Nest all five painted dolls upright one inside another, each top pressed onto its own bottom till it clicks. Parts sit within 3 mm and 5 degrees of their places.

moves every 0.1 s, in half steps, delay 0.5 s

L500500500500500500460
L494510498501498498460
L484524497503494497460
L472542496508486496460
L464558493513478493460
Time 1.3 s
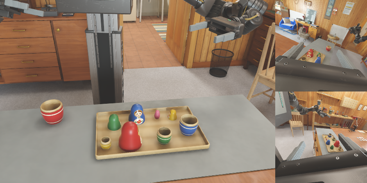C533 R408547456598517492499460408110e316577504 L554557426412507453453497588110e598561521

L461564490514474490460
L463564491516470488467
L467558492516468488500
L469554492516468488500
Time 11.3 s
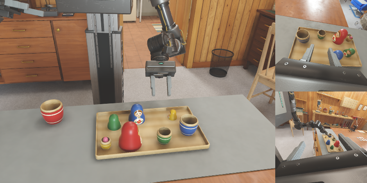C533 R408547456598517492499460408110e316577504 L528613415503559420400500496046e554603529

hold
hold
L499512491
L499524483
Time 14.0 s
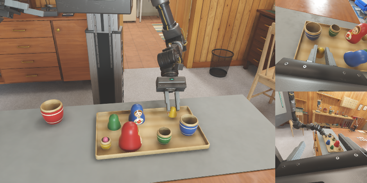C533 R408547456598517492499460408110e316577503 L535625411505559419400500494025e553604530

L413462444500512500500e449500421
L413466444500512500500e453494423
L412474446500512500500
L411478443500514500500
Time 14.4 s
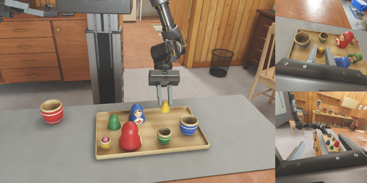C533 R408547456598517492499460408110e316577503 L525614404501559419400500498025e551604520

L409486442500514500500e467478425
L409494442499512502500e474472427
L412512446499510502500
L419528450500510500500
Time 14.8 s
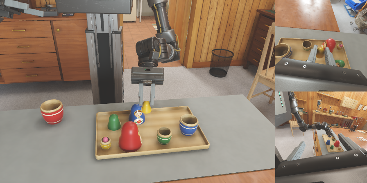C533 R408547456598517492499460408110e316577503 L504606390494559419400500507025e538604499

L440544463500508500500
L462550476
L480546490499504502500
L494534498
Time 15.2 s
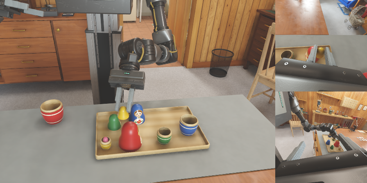C533 R408547456598517492499460408110e316577503 L488604380488559420401500515025e534600487

L501520503
hold
hold
L500500500
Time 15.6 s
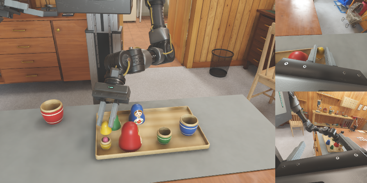C533 R408547456598517492499460408110e316577503 L476614372484559421402500520025e528596479

hold
L500506500e492504504
L500520500
L500528500
L500526500
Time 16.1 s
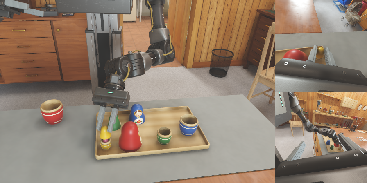C533 R408547456598517492499460408110e316577503 L476617372483559421402500520025e528596480

L502522501
L502522501
L502518501
hold
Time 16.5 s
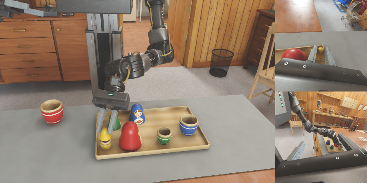C533 R408547456598517492499460408110e316577503 L476620372483559421402500520025e527597480

hold
hold
L500496500
L502474501
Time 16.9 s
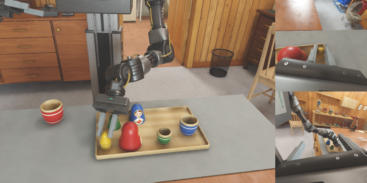C533 R408547457598517492499460408110e316577503 L476622372483558420402500520025e527597481

L504438499503498499500e497494491
L510412501500494500500e498492487
L525404506500492500500e502492488
L548408507500488500500e509494492
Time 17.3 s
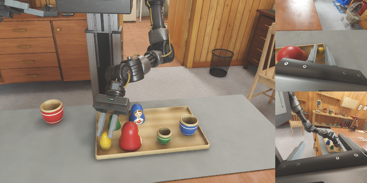C533 R408547457598517492499460408110e316577504 L476623372483558420402500520025e528597481

L577432509500486500500e517500505
L596460513500484500500e527506521
L608490517500484500500e536512532
L608510517500484500500e543512536
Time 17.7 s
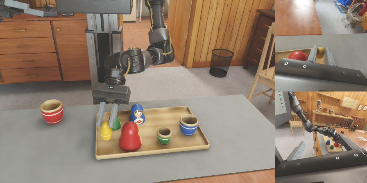C533 R408547456598517492499460408110e316577503 L478610372486559420402500518025e528596479

L604528515500484500500e548512542
L600538514500486500500e545508543
L586540514500488500500e540506540
L570536511501492498500e534506533
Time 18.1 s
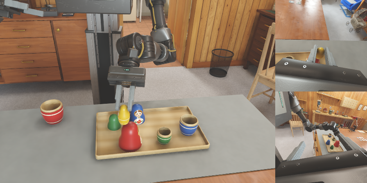C533 R408547456598517492499460408110e316577503 L494597375493559419400500508025e531596480

L548530508
L528522504500498500500
L514512502
L504504501500498500500
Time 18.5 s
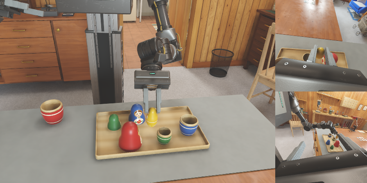C533 R408547456598517492499460408110e316576504 L517604379502559419400500497025e541599491

hold
hold
L500500500
hold
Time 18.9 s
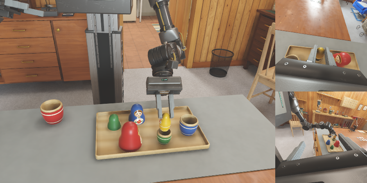C533 R408547456598517492499460408110e316577503 L524609380504559419400500495025e545600495

L500506500
L500516500
L500526500
L500532500
L500534500
L500536500e497504510
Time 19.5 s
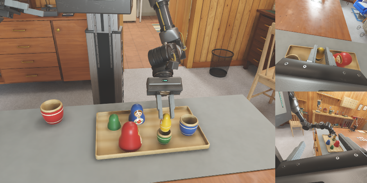C533 R408547456598517492499460408110e316577503 L524609380505559419400500494025e545600494

L500532500
L497524501
L500514500
hold
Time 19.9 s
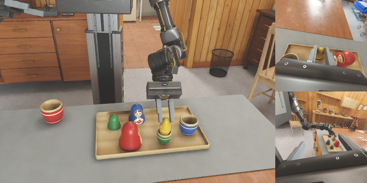C533 R408547456598517492499460408110e316577503 L525614380505559419400500494025e546600495

hold
hold
L500500500500500500513
hold
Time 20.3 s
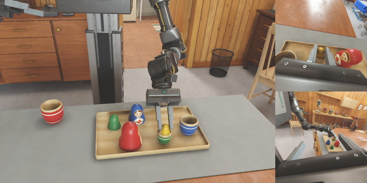C533 R408547456598517492499460408110e316577504 L524621380505559419400500494025e546600497

hold
hold
hold
hold
L499486510500500500518
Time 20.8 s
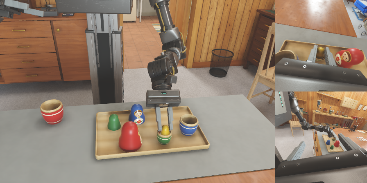C533 R408547456598517492499460408110e316577504 L524621379505559419400500494025e546600497

L493474521500502500500
L473468533500504500500
L450470541500506500500e492510519
L429478547500508500500e488512519
L416488549500510500500e494508513
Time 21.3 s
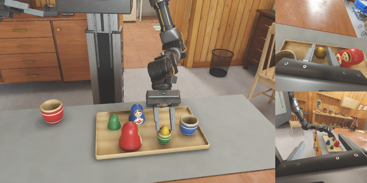C533 R408547456598517492499460408110e316577504 L524621379505559419400500494038e546600497

L410496547502512501500e513494498
L409502545502512501500e517488486
L410506541502512501500e519482472
L410510539502512501500e509484465
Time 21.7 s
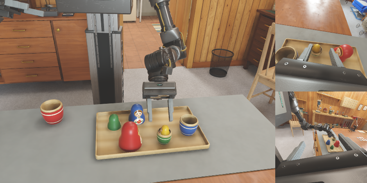C533 R408547456598517492499460408110e316577504 L519616386503559419400500496056e546601500

L423512531500510500500e507478456
L435512526500506500500e498480458
L457510516e496486465
L472510510e494492477
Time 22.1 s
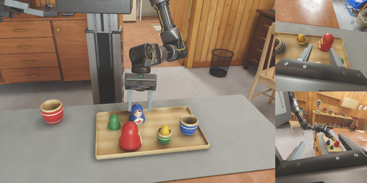C533 R408547456598517492499460408110e316577503 L501614395497559420400500504056e547601500

L486506504500502500500e497496489
Le501498498
hold
hold
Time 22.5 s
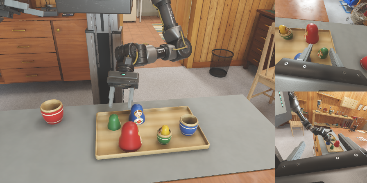C533 R408547456598517492499460408110e316577503 L484617403491560420401500511056e549596490

L498512493
L498526485
L498536479
L497540476
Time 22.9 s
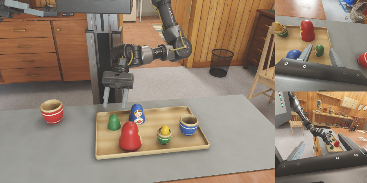C533 R408547456598517492499460408110e316577503 L481618404491560420401500512056e548596489

L498534480
L498522487
L497510495
hold
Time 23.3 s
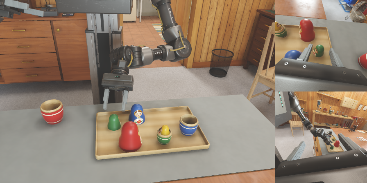C533 R408547456598517492499460408110e316577503 L481620402491560420401500512056e547596490

L500500500
L502500501502500501469
hold
L500500500500500500500
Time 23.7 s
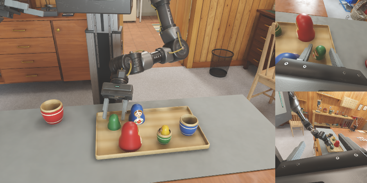C533 R408547456598517492499460408110e316577503 L480627398491560420401500512056e545598490

hold
hold
hold
hold
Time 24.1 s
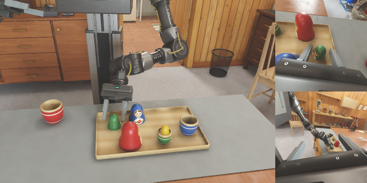C533 R408547456598517492499460408110e316577503 L480628398490560421401500512053e545598490

hold
L500480500
L502458501
L514434494500498500500e507492490
L529424488500494500500e507492492
L555426477500492500500e507498504
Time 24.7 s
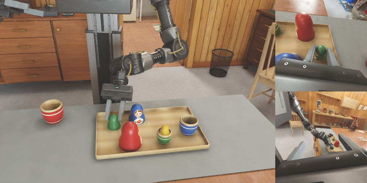C533 R408547456598517492499460408110e316577503 L480628398490560421401500512035e545598490

L577442467500490500500e501508517
L594462460500488500500e492518525
L603476459500488500500e487516523
L603488459500488500500e489510515
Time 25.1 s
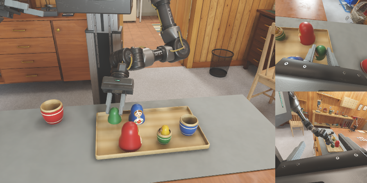C533 R408547456598517492499460408110e316577503 L483616397492560421400499510035e546596488

L603496459500488500500e496504505
L590504465500490500500e503500499
L576508471498492499500e507496498
L553510479
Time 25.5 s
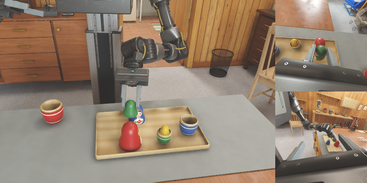C533 R408547456598517492499460408110e316577503 L498607390497560420400500503035e546598492

L533510487
L516504495501498498500
hold
hold
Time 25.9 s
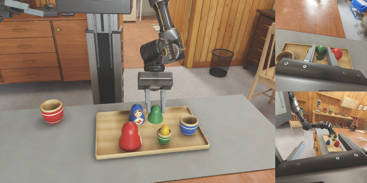C533 R408547456598517492499460408110e316577503 L520607382503560420400499495035e544600494

hold
L500516500
L500532500
L502540501
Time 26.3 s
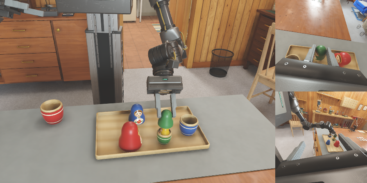C533 R408547456598517492499460408110e316577503 L524608380505560420400500494035e546599494

L502536501
L499528502
L499522502e496506507
L500518500
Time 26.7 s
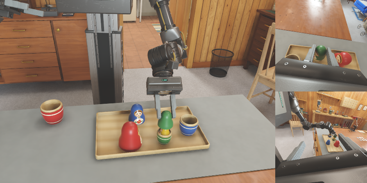C533 R408547456598517492499460408110e316577503 L524611380505560420400500494035e547599494

L500518500
hold
hold
hold
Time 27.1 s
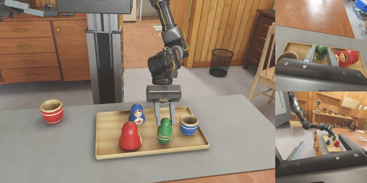C533 R408547456598517492499460408110e316577503 L524617380505560420400500494035e548599495

L500500500
L502482501
L506454502502498501500
L513428506500496500500
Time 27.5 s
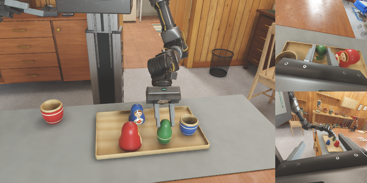C533 R407547457598517492499460408110e316577503 L524618380505559419400500494035e548599496

L532426518500490500500e490500497
L552434529500486500500
L568454536500484500500
L576468538500484500500
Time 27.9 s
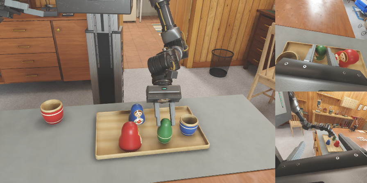C533 R408548456598517492499460408110e316577503 L525616380505560420400500494035e548599496

L570488536500486500500
L557502532500490500500
L538512520500494500500e509506524
L520516510500496500500e511502518
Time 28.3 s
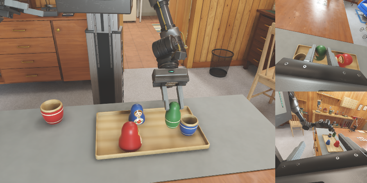C533 R407547456598517492499460408110e316577504 L532602384511560421401500487035e546599495

L507512504e512498510
hold
hold
hold
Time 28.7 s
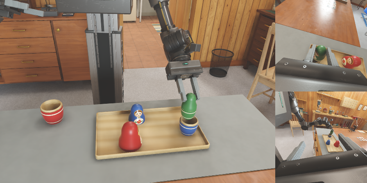C533 R408547456598517492499460408110e316577504 L545600392517560422402500478035e547601501

L500512500
L500526500
L500536500
L500540500
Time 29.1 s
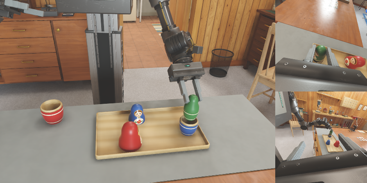C533 R408547456598517492499460408110e316577503 L547602392518560422403500477035e549602503

L500546500
L499546502e508500515
L499536502
L499524502
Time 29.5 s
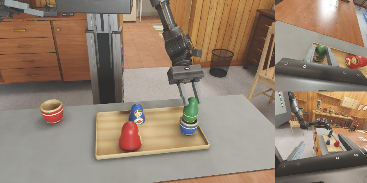C533 R408547456598517492499460408110e316577503 L547605392518560422403500477035e551601505

L500512500
hold
L500500500
hold
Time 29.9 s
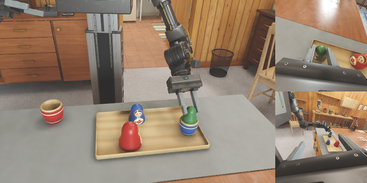C533 R408547456598517492499460408110e316577503 L547615392518560422403500477035e555600508

hold
L500500500500500500513
hold
hold
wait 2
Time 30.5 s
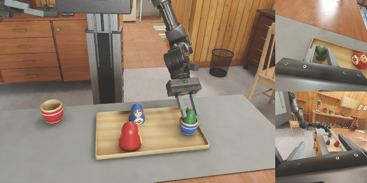C533 R408547456598517492499460408110e316577503 L547617392518560422403500477035e556600509

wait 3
L498486508500500500518
L492470519500502500500
L473460533500506500500
L450460545500512500500
L428472549500518500500e471520527
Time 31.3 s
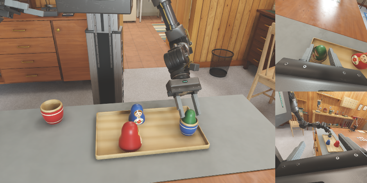C533 R408547456598517492499460408110e316577503 L547617392518560422403500477048e555600509

L416484547500520500500e465520527
L407498544502524501500e469518526
L403506541500524500500e478512523
L402514539500524500500e480512525
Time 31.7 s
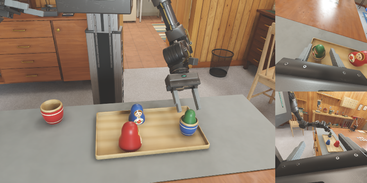C533 R408547456598517492499460408110e316577503 L545612396517560422402500479066e555601511

L405518536500522500500e478512525
L418518529500518500500e475512521
L432518523500512500500
L452514514500508500500
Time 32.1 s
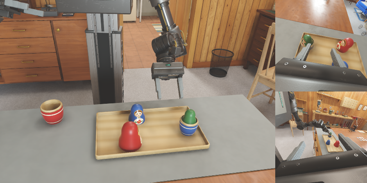C533 R408547456598517492499460408110e316576504 L528608406506560420400500493066e550604516

L470512508e496500501
L487508502
hold
hold
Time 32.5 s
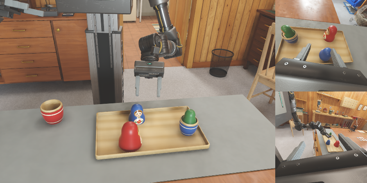C533 R408547456598517492499460408110e316577503 L509611413494560420400500508066e545607521

hold
L499516491e518494491
L498532480e529488480
L498544472e537484469
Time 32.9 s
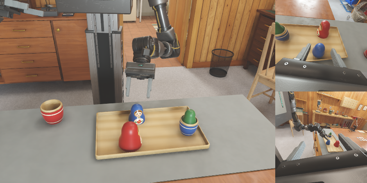C533 R408547456598517492499460408110e316576504 L502613415491560421401500511066e543607522

L496548472e525488472
L497540476
L496528484
L498514493
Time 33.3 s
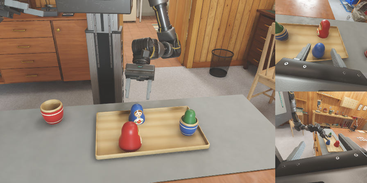C533 R407547457598517492499460408110e316577504 L501616414491560421401500511066e544607521

L501504498
hold
L502500501500500500469
hold
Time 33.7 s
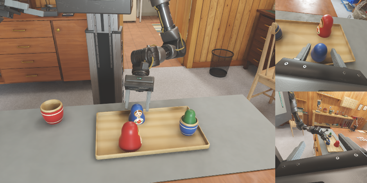C533 R408547456598517492499460408110e316577503 L501625408491560421401500511066e548605515

hold
hold
hold
hold
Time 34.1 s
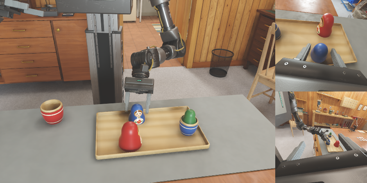C533 R408547456598517492499460408110e316577503 L501626408491560421401500511066e548605515

L500480500
L503460499
L517448493
L536446486500496500500
L562444477500494500500e516490482
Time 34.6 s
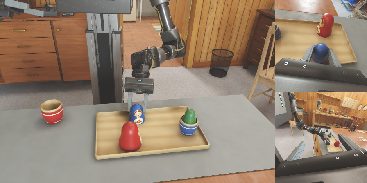C533 R408547456598517492499460408110e316577503 L501626408491560421401500511045e548605515

L582442471499490502500e512488476
L595446469502488501500e513486466
L600452468502488501500e516480455
L600456466502488501500e523474453
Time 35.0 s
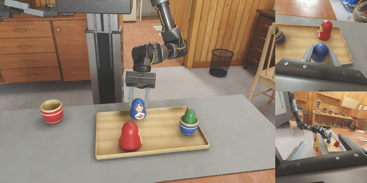C533 R408547456598517492499460408110e316577503 L505616406492560420401500510045e551603512

L600462466502488501500e531470455
L592472468501490498500e533470466
L577484474501492498500e531476480
L553496483e522484496
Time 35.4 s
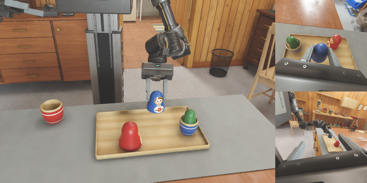C533 R408547456598517492499460408110e316577503 L521606401497560420400500504045e553601508

L533506489500498500500
L514508496
L504504499
L500500500
